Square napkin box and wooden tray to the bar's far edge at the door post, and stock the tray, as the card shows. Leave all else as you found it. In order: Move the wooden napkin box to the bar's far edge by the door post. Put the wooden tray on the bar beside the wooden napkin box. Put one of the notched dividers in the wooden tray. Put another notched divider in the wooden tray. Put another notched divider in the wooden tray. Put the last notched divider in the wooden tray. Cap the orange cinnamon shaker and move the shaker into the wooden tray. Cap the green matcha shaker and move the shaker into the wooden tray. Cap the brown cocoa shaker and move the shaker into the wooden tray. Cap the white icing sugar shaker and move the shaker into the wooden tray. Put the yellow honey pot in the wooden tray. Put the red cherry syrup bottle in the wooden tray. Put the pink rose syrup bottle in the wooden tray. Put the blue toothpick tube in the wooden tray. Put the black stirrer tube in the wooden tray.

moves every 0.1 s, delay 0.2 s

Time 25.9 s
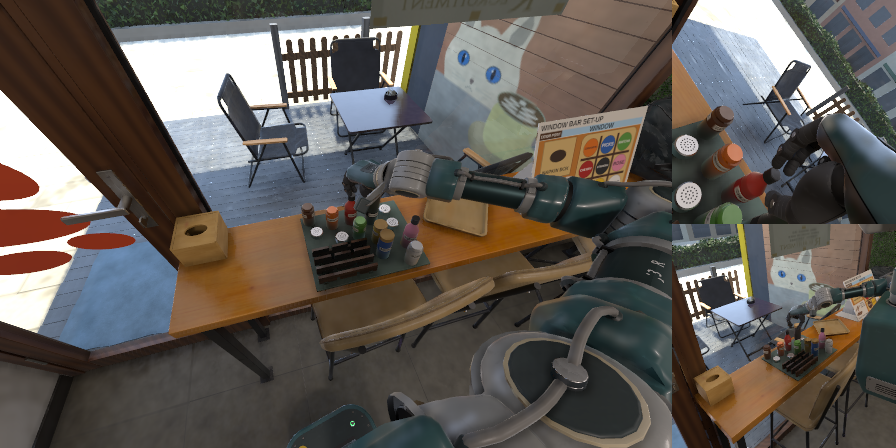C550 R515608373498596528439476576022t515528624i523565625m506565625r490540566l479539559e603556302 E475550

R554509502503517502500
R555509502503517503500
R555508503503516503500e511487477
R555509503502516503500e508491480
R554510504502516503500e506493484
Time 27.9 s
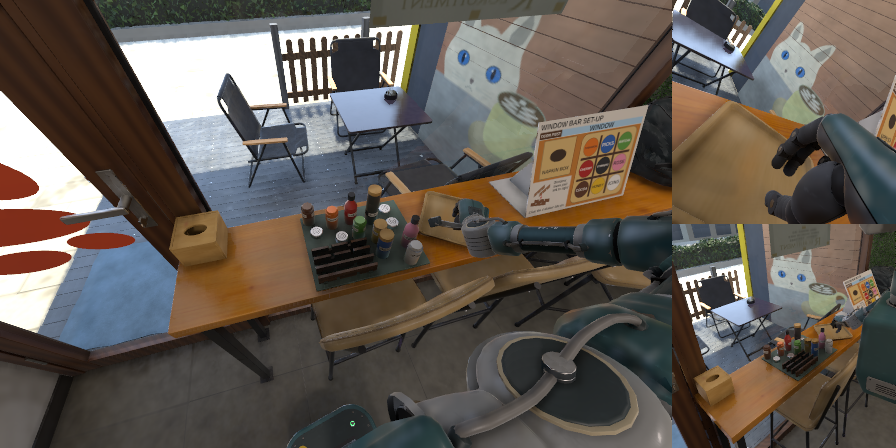C550 R591640381514591539532458585022t515528624i523565625m506565625r490540566l479539559e610551289 E475550

R491491481
R488497471
R487507467500500501500
R490516476
R496520489
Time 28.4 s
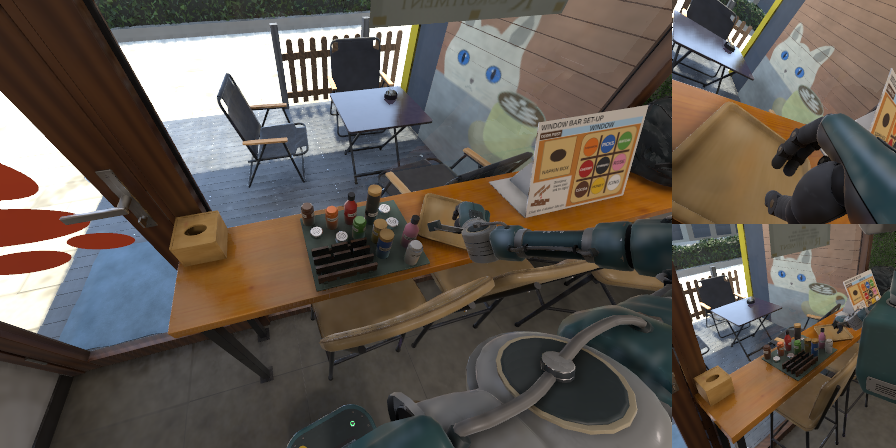C550 R589639376514591539532458585022t515528624i523565625m506565625r490540566l479539559e612549286 E475550

R498521498
R499520499
R500518500t500493502
Rt500488504
Rt500482506
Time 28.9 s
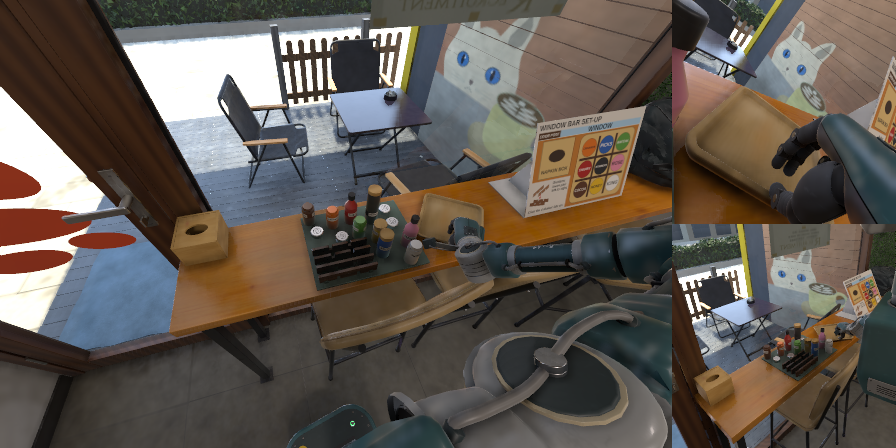C550 R586646369513591540532458585012t515538621i523565625m506565625r490540566l479539559e611552291 E475550

Rt499478507
R499509500t499481507i500498500m500497500
Rt499491505i500496500m500495500
Rt499494503i500495500
Rt499494503i500495500m500495500
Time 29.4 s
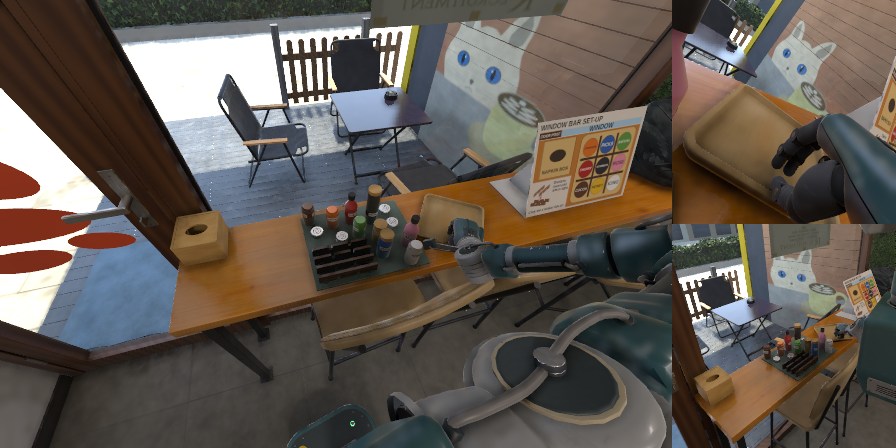C550 R587648369513591540532458585008t516542621i523564625m506565625r490540566l479539559e610552290 E475550

Rt499492503i500495500m500495500
Rt500493502i500499499m500498499
Rt501503499i499494498m500494497r500500498l500500498
Rt502512495i498490496m500491495r500500497l500500497
Rt502514494i498488496m500490495
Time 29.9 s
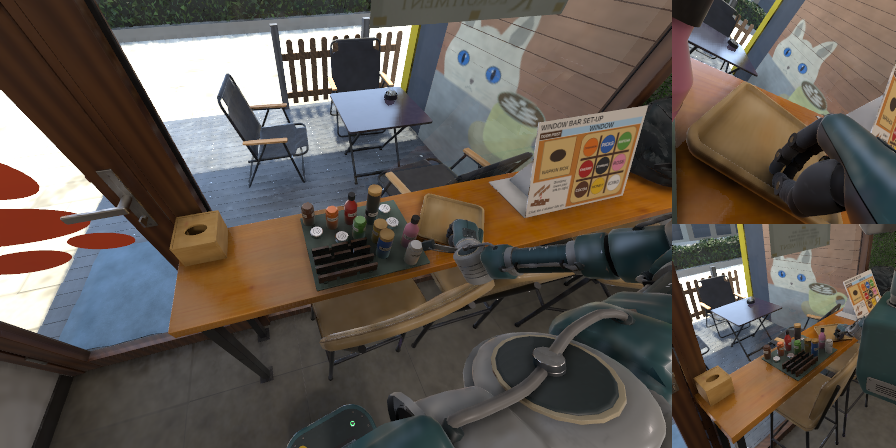C550 R586648369513591539532458585000t516547621i523558625m506557625r490540566l479539559e610553290 E475550

Rt502512494r500500497l501501497
R499501499t501504498i499493497m499496498r500500497
Rt499486504i501500501m499502502r500500502l500499503
Rt498486504r500499503l500499504
R499502498t498486504i500500501m500502502r500500502
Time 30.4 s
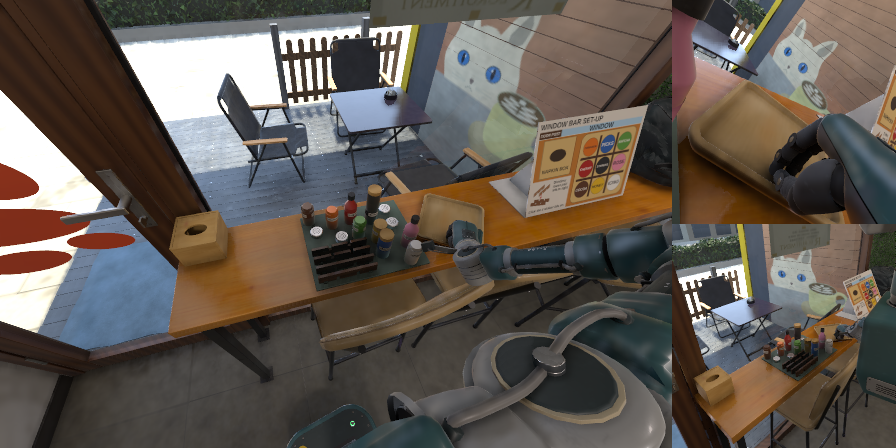C550 R586649369513591539532459585000t516550620i524556625m506554623r490540562l479540555e610553291 E475550

R499503497499499500500t498486505r500500502
Rt498484505
Rt499483506
Rt499482505i500499499m501499499
R499503496499500500500t499481505
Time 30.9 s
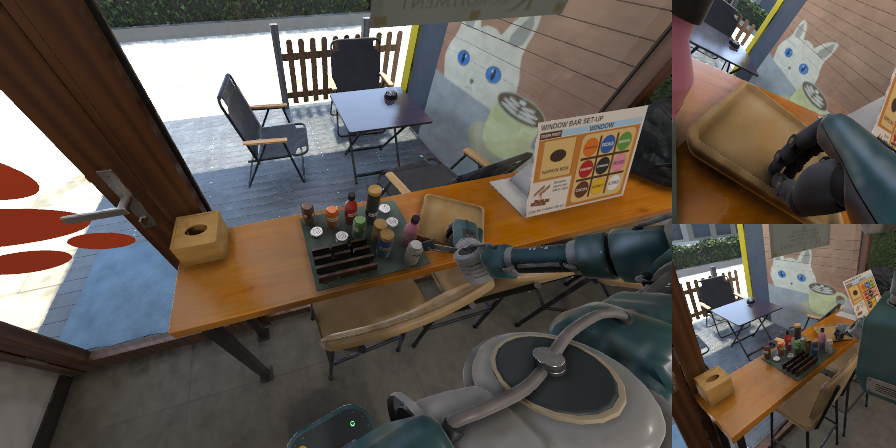C550 R587649369513591539532459585000t515547621i524557626m506557626r490540566l479539559e610553290 E475550

R498499497496500501500t499479505m500499500
R498492498492500502500t499477505
R498483499488500504500t499478504
R499475501485500505500t499483502
R499468503484500506500t499493501
R500467504484499507500t500509499
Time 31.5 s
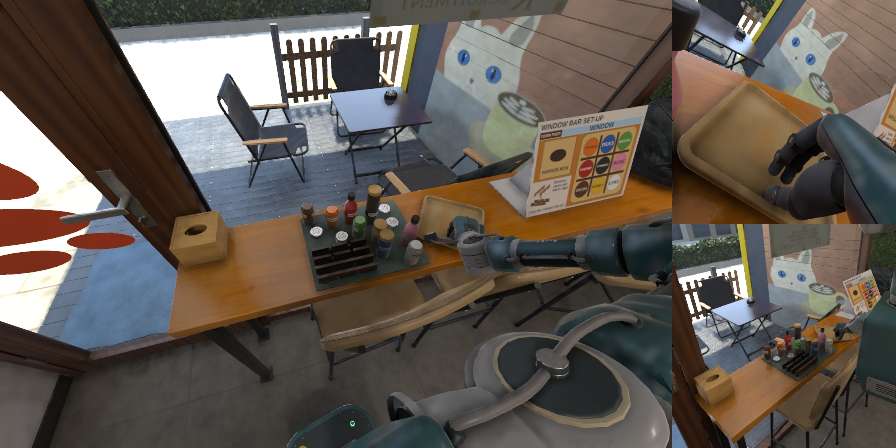C550 R586646368511595530533468589012t515529627i524556625m506556626r490540566l479539559e611550287 E475550

R501467505484499507500t501515498
R502469505483500506500t501514497
R501471504483500506500
R501473504483500506500
R501474504483500506500
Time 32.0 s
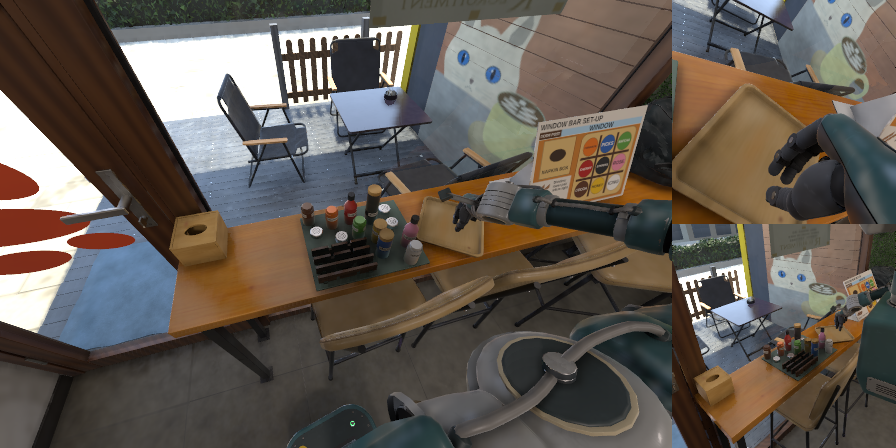C550 R586630369500600500534500594006t515535625i524556625m506556626r490540566l479539559e614544281 E475550

R501476504483500506500
R501478505482500507500
R501479505482499507500
R501481505483499506500
R502483505483500505500
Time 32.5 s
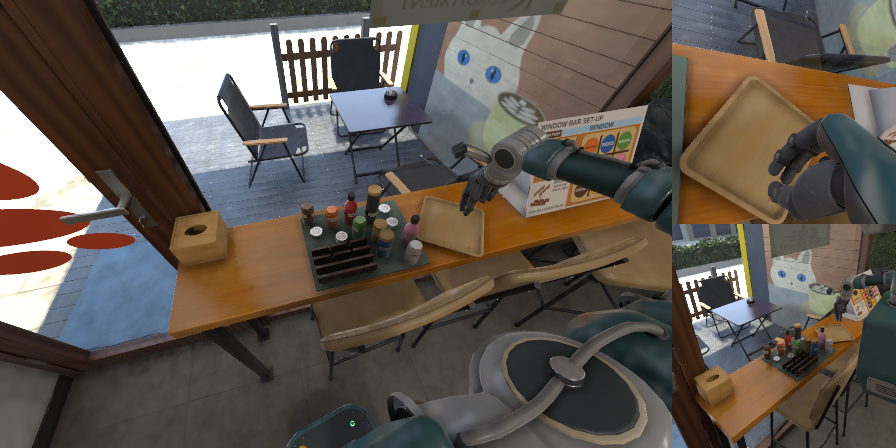C550 R587617371488595470532533589003t515538624i524556625m506556626r490540566l479539559e612546286 E475550

R502485505483500506500
R502487505483500506500e480510533
R502487506484500505500
R502486506485500504500
R502485505489500503500
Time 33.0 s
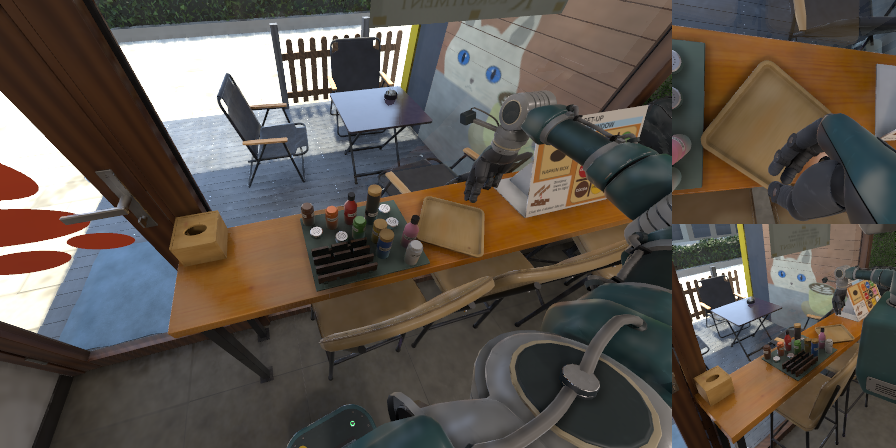C550 R588609372478579442526562574003t515538624i524556625m506556626r490540566l479539559e604553300 E475550

R502484505494500502500
R501488502497500501500
hold
hold
hold
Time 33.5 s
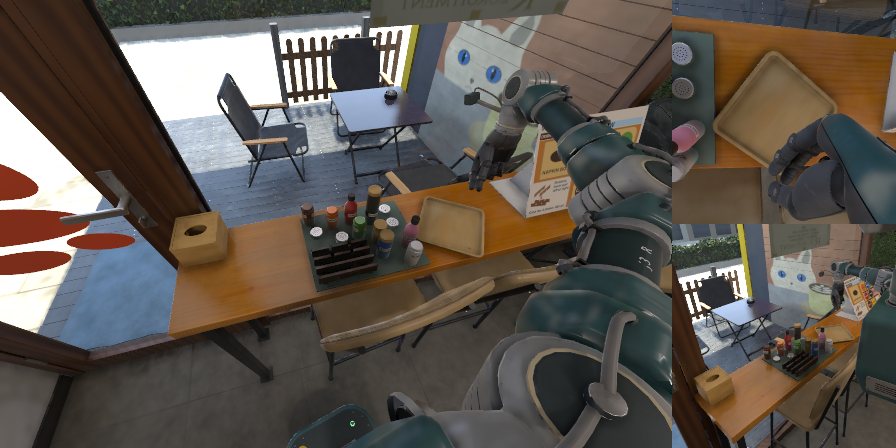C550 R589601375474566430522575563003t515538624i524556625m506556626r490540566l479539559e595554311 E475550

hold
hold
R498500497
hold
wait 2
R499497497504500499500t500494500i500506500m500507500
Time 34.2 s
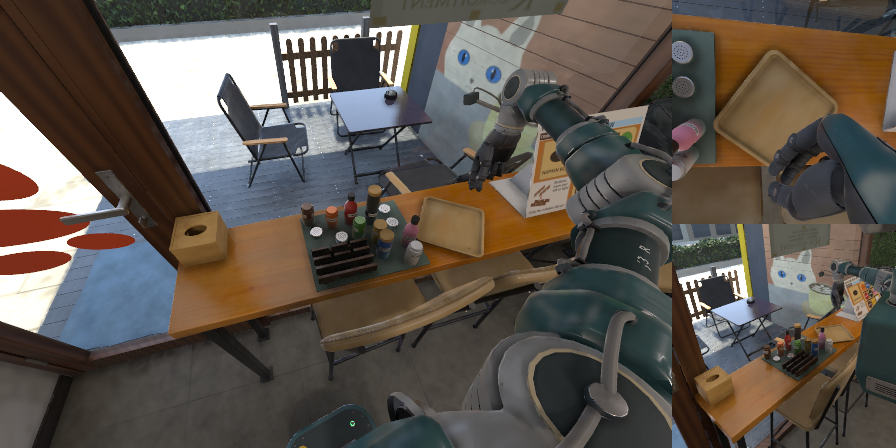C550 R588601375474566430522575563003t515538624i524556625m506556626r490540566l479539559e595554311 E475550

R498495495509500497500t500490500i500509500m500510500
R497497489514500495500
R495501483517500494500t500495500
R492508477518500494500
R491513475518500494500
